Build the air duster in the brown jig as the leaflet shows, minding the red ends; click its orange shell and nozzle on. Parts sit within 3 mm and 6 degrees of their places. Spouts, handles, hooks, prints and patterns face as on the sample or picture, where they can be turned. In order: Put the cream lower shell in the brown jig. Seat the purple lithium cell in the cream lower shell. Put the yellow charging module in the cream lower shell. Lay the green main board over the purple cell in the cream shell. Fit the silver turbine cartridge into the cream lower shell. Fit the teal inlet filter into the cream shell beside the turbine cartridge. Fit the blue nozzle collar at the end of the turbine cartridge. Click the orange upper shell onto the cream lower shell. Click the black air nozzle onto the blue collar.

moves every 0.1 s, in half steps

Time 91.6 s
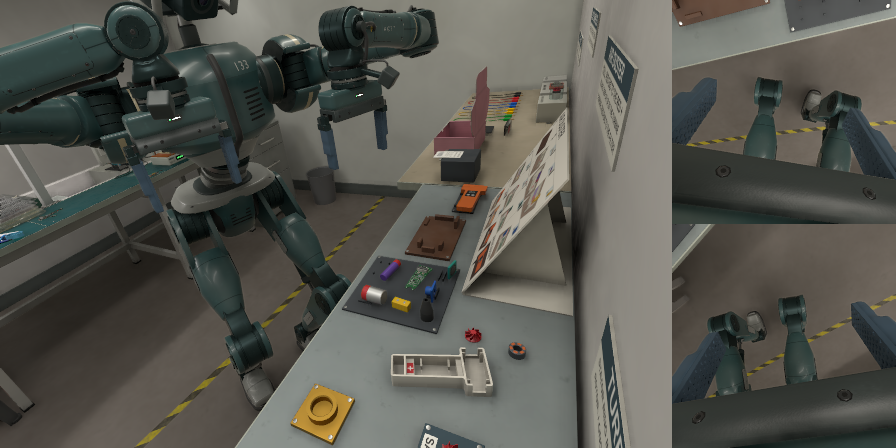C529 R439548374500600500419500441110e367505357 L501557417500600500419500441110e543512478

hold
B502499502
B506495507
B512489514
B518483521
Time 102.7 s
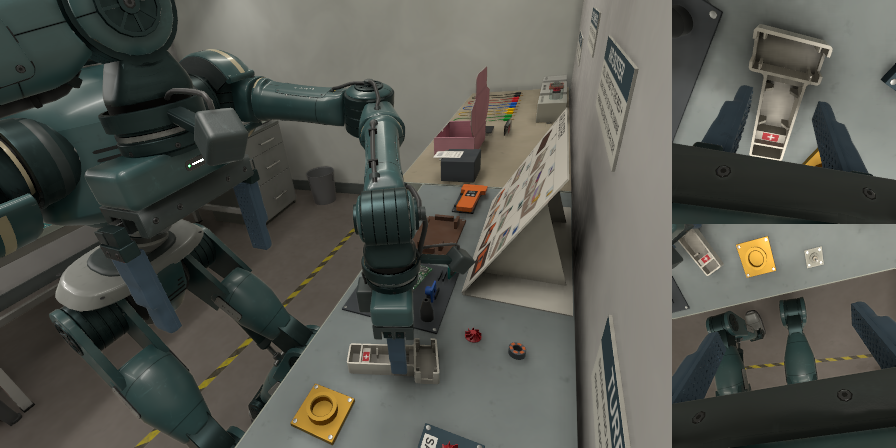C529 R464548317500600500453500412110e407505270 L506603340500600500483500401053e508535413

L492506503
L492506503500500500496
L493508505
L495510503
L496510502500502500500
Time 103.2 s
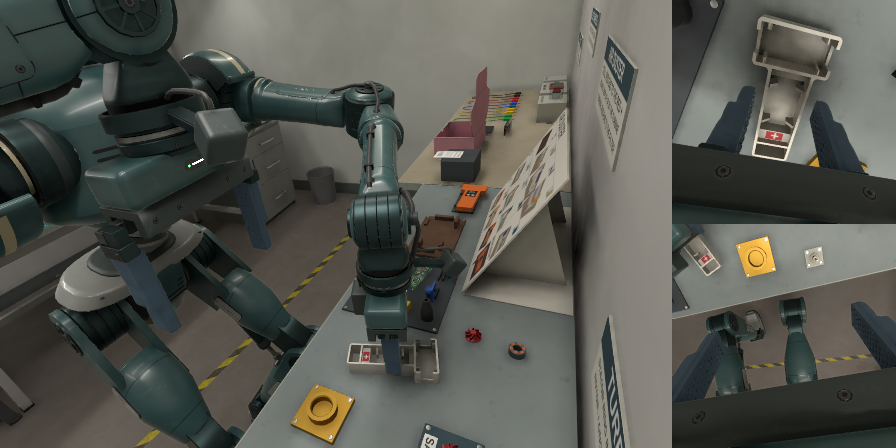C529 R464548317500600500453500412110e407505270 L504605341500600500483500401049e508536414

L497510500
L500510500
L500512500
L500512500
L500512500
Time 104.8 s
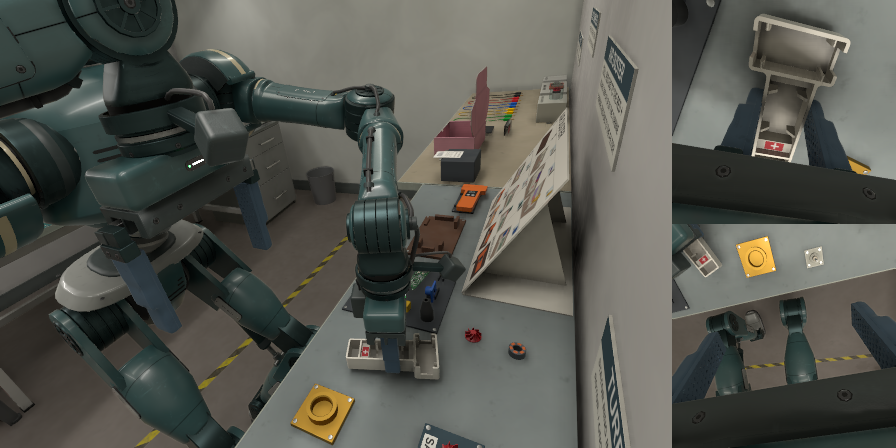C529 R464548316500600500453500412110e407505270 L503605341500600500482500402036e508536414

L510432516500494500500
L523448546500476500500e521468547
L539470578502458501500e526474577
L549488600502448501500
L552496605500446500500
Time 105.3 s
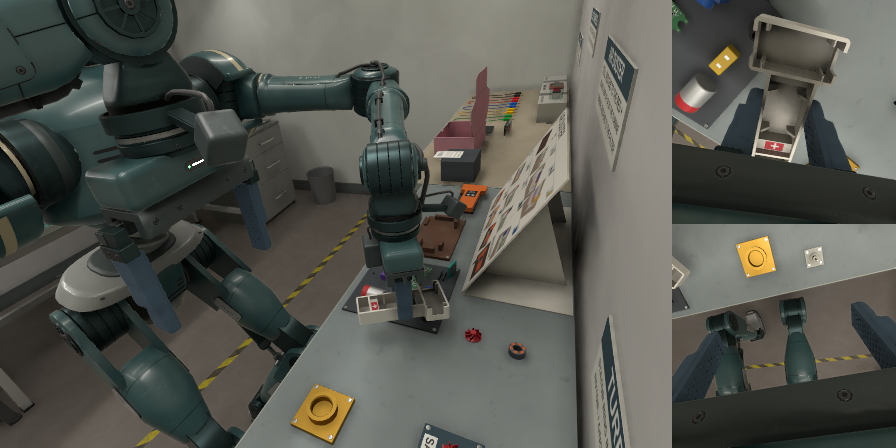C529 R464548317500600500453500412110e407505270 L510594356500600500508500400036e513530429

L553498607500446500500
L553498607502446501500
L553496607502446501500e495490601
L552496605500446500500e489488596
L553496607501446498500
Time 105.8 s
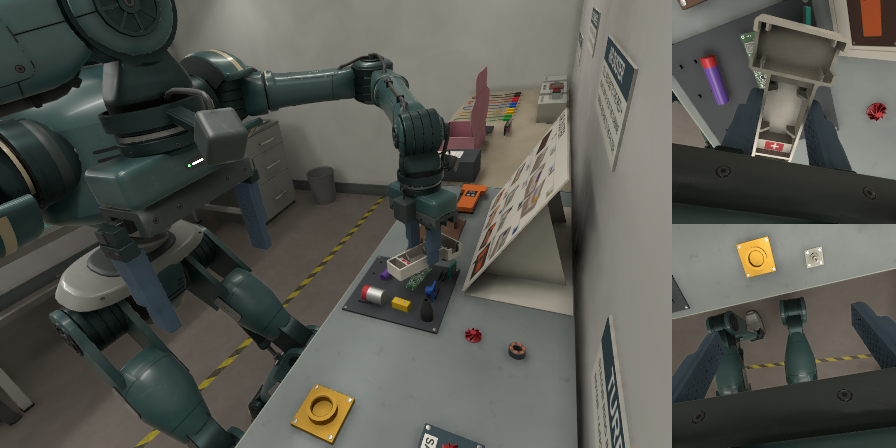C529 R464548316500600500453500412110e407505270 L524593383500600499554500416036e513528457

L552498608503446500500
L550498604502448501500
L547498593500454500500
L537498574500464500500
L525498551501474498500
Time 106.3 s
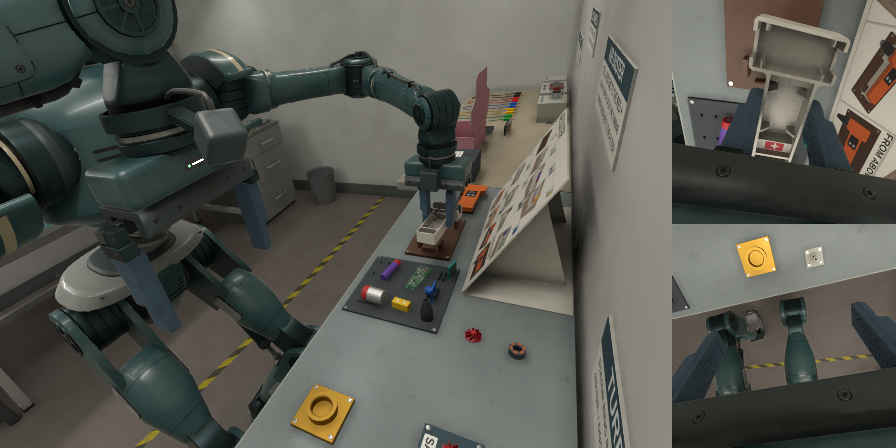C529 R464548317500600500453500412110e407505270 L536593409500600500585500447036e507528476

L513498525
L505498507500496500500
hold
hold
L500506516
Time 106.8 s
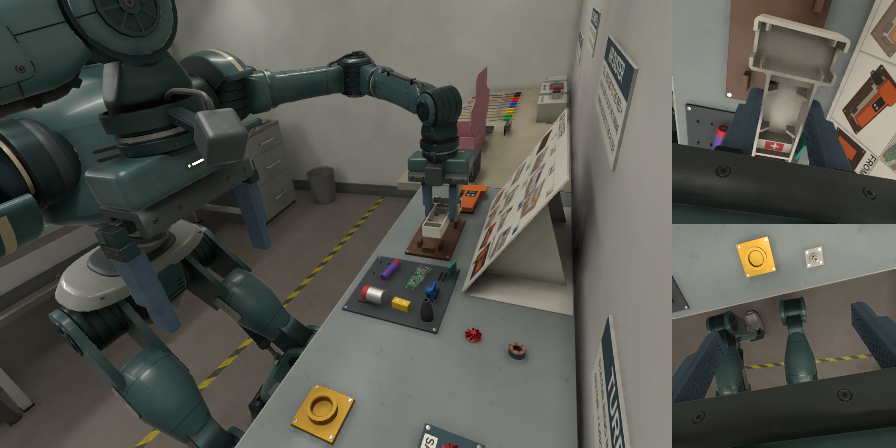C529 R464548317500600500453500412110e407505270 L538592412500600500588500452036e506528478

L503514534
L504524548e481496534
L502532549499498502500
L501534535
L500534518
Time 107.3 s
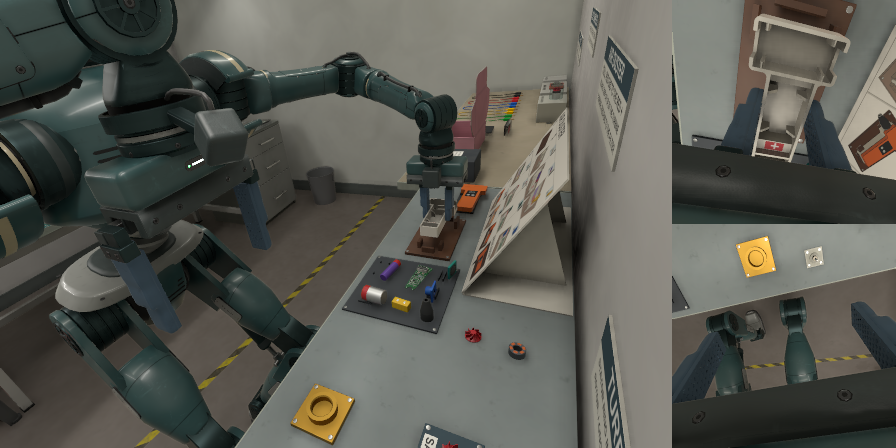C529 R464548317500600500453500412110e407505270 L538599422499600499588500453036e502528485

L500522506
hold
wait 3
L498500499
L498504499
L500508500
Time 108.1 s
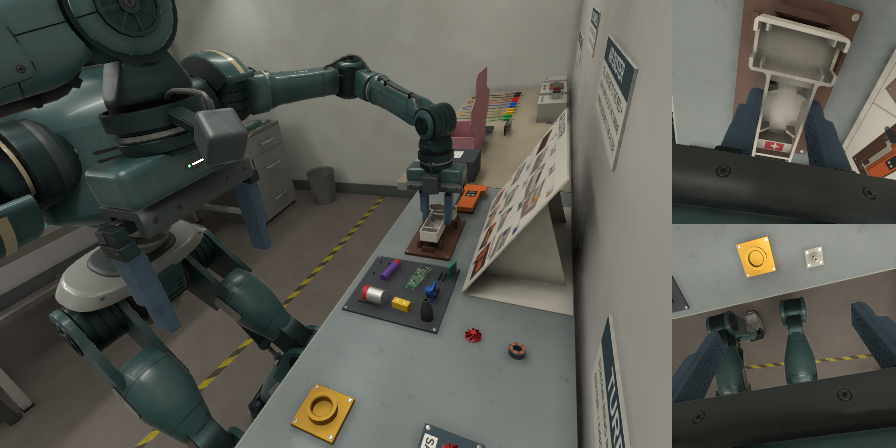C529 R464548317500600500453500412110e407505270 L538602422499600499588500453036e502529485

L500510500501500498500
L500510500
L500510500
L500512500
L500512500
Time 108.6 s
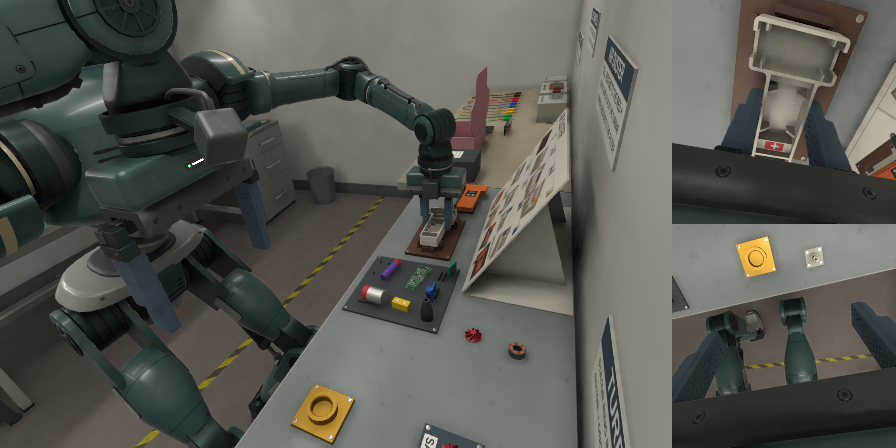C529 R464548317500600500453500412110e407505270 L538604422500600500588500453036e502530485

L500512500
L500500500
hold
hold
hold
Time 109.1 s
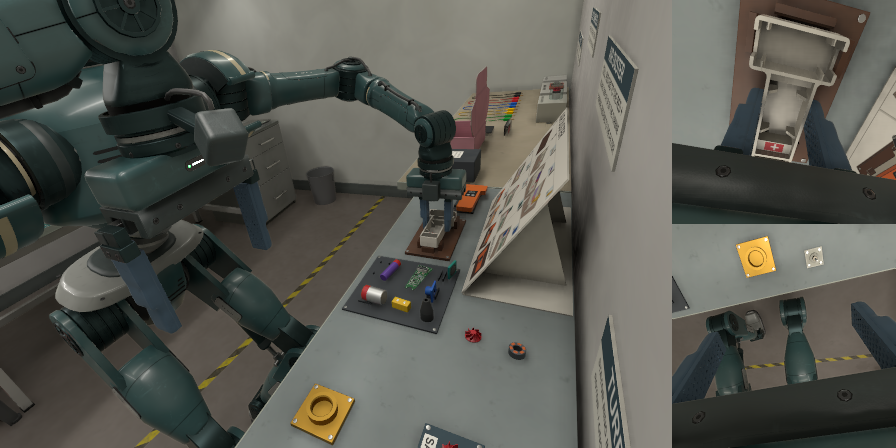C529 R464548316500600500453500412110e407505270 L538605422500600500588500453036e502531484

hold
hold
L500500500
L500502500
hold
L500502500
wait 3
L500502503
hold
hold
L502498501
hold
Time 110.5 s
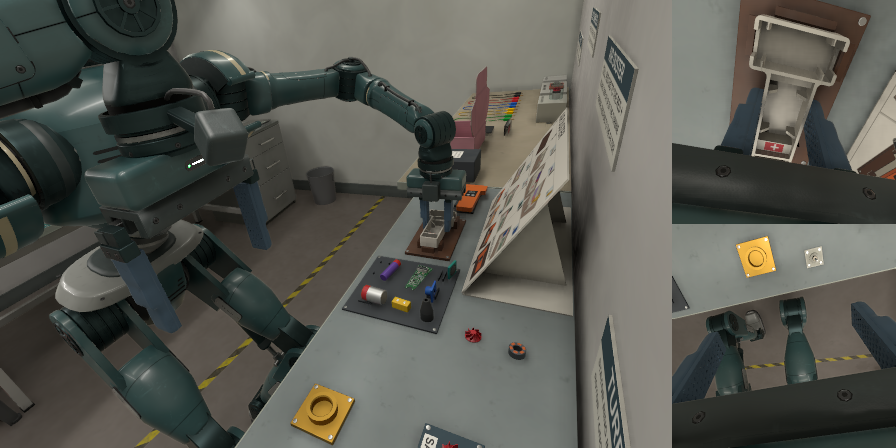C529 R464548317500600500453500412110e407505270 L538605423500600500588500453036e502531485

L501502498
L500506500
L500508500
L500508500
L500508500
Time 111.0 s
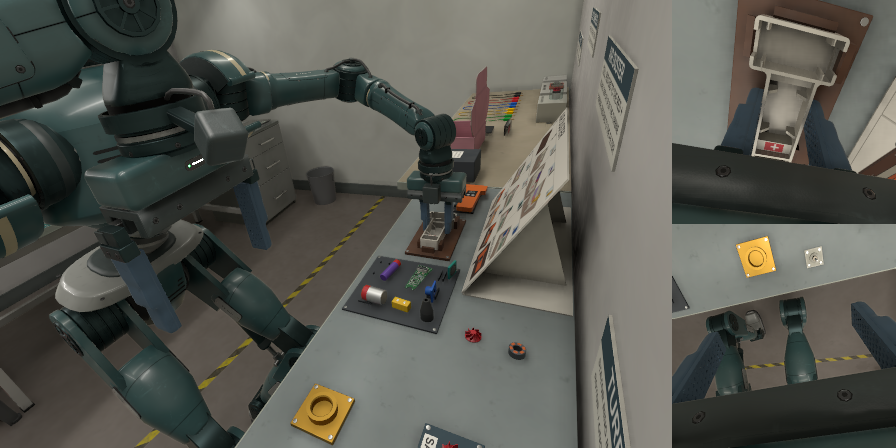C529 R464548317500600500453500412110e407505270 L538607423500600500588500453036e502531484

hold
hold
L500504500499500502513
hold
hold
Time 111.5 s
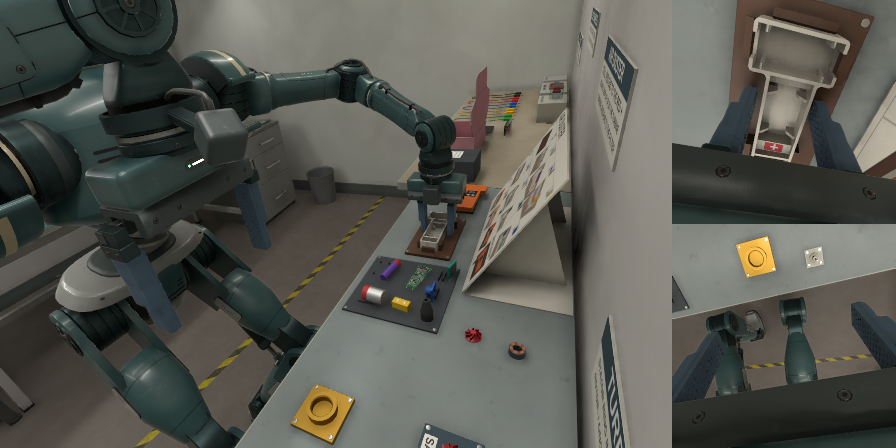C529 R464548317500600500453500412110e407505270 L538608423500600500588500453049e502531484

hold
hold
hold
L500480500
L498462499500502500500
L494448495500506500500
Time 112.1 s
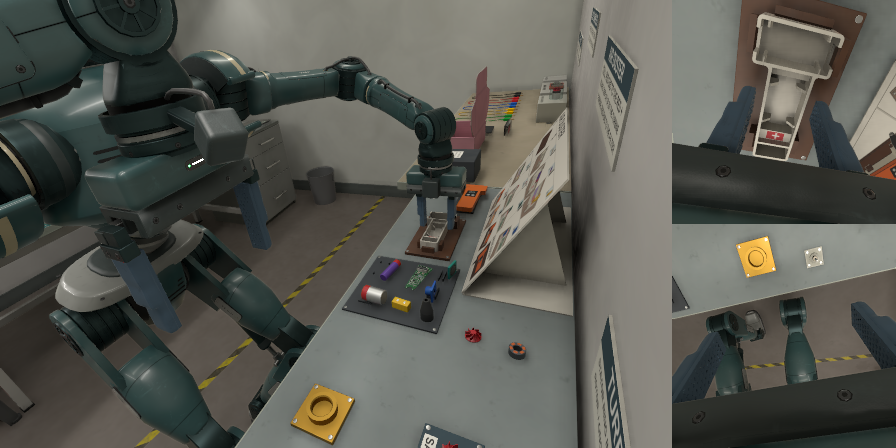C529 R464548317500600500453500412110e407505270 L538603423500600500588500452049e502530485

L488448487500516500504
L474462475500542500500
L462482465500568500505
L456494457500580500500e512494484
L453498454500584500504
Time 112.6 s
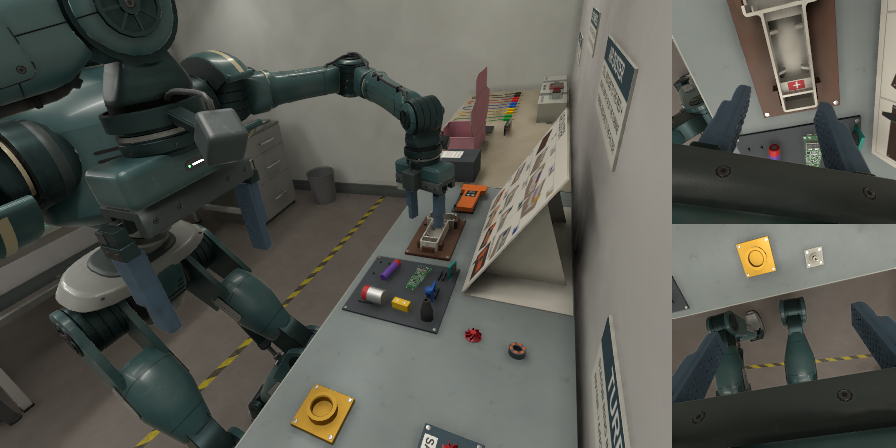C529 R464548317500600500453500412110e407505270 L530596414500600500554500416060e503528483

L451500453500584500500
L451500453499584502503
L451500453499584502500
L451500453500584500504
L453502454500584500500e517498465
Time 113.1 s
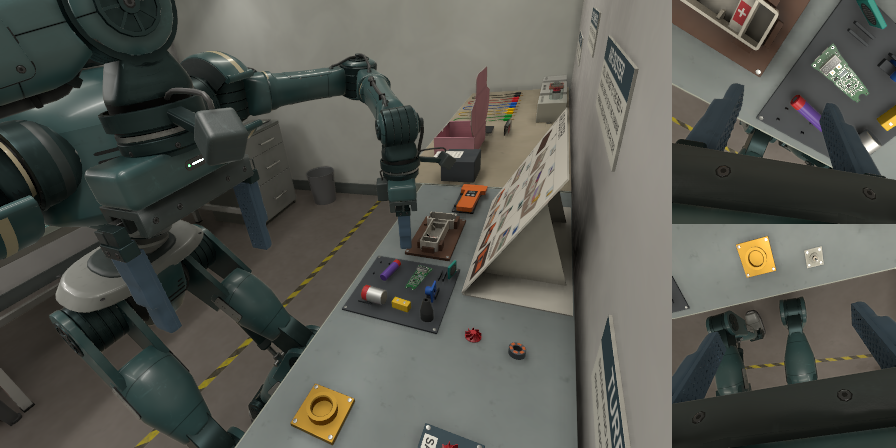C529 R464548317500600500453500412110e407505271 L517596402500600500480500402067e507529476

L456506457500580500500e517496462
L462516462500568500500
L469530471500552500500
L482536482499530502500
L491536492499512502503
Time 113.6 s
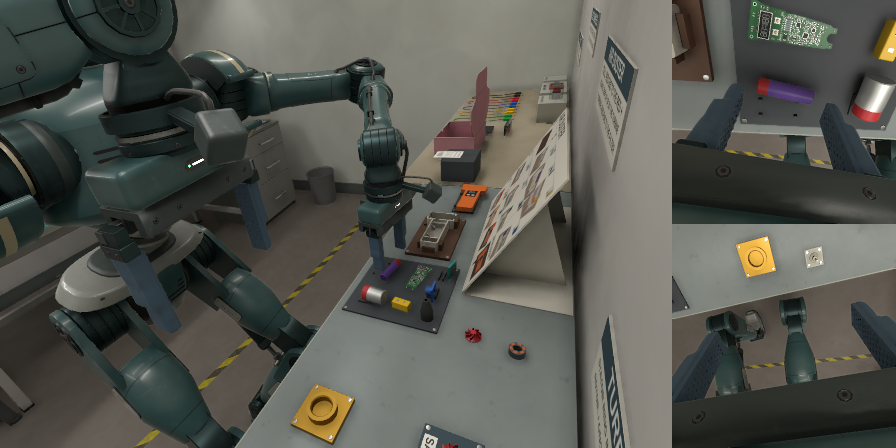C529 R464548317500600500453500412110e407505270 L509602394500600500438500422067e510531467

L498524499
hold
L500500500
hold
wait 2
L500502500500500500496
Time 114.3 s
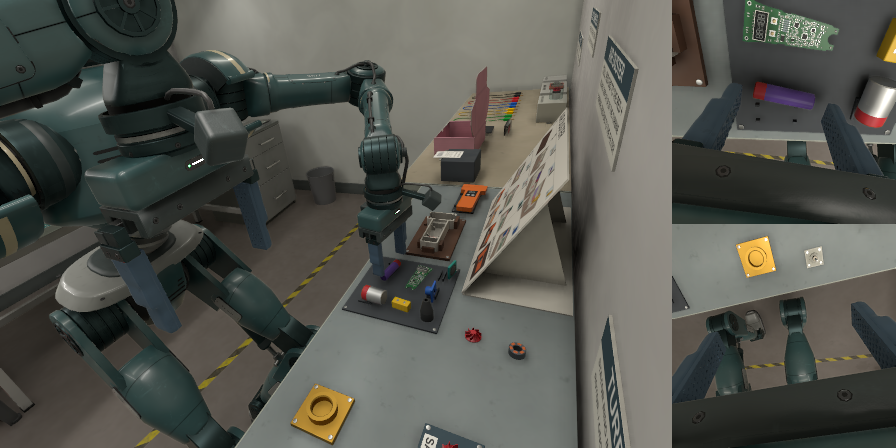C529 R464548317500600500453500412110e407505270 L509604394499600500438499422070e510532467

L500506500
L500510500500500500497
L500510500
L500510500500502500500
L500510500
